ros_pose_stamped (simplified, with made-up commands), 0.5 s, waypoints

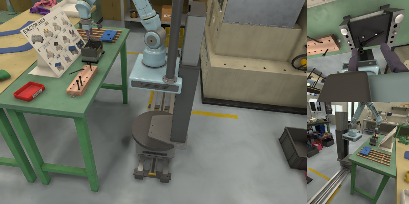R 491 -2 985, 0 0 -100, 1 -100 0, 50. Base. Camera -92 1323 1597, 8 -77 -63, -99 -14 4
pose: {position: {x: 0.4914, y: -0.0025, z: 0.9848}, orientation: {x: -1.000, y: -0.006, z: -0.002, w: 0.000}}
gripper: {position: 0.0497}
base: {forward: 0.0000, left: 0.0000, turn_left: 0.000}

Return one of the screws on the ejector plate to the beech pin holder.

pose: {position: {x: 0.4914, y: -0.0025, z: 1.0028}, orientation: {x: -1.000, y: -0.005, z: 0.001, w: -0.001}}
base: {forward: 0.0000, left: -0.0005, turn_left: 0.000}
